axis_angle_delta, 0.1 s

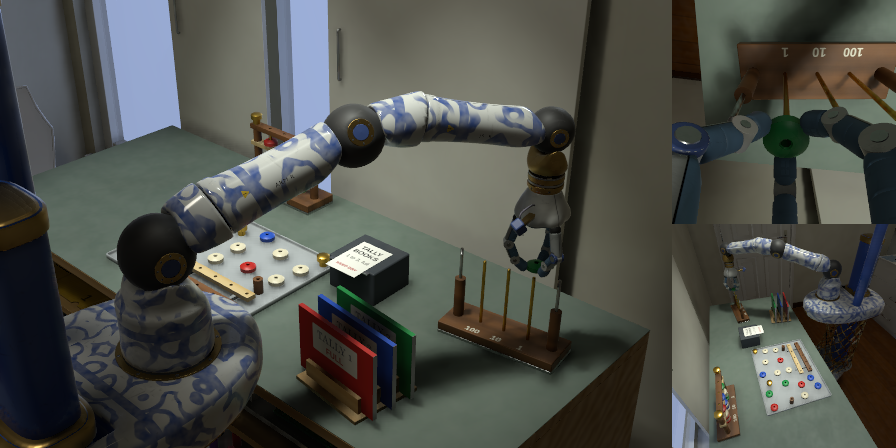R 638 -273 186, 1 1 -100, 38 93 1, 27, tips 0 -19 146, 18 11 146, -20 13 146. Base. Camera -578 -988 1029, 62 61 -49, 70 -72 -1

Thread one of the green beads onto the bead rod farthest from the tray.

position: -0.1 0.1 -1.6; rotation: -0.82 -0.52 0.26 0.1; gripper: 1.2; thumb: 0.0 0.8 -0.3; index: -1.1 -0.4 -0.5; middle: 1.4 -0.8 -0.7
base: 0.0 0.0 0.0
